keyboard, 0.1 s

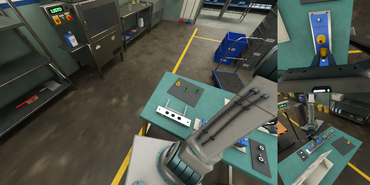R 522 591 194, 0 100 0, -49 0 -87, 23. Base. Camera 688, 0 78 63, 100 0 0

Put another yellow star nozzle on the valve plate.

> f4 w1 x6
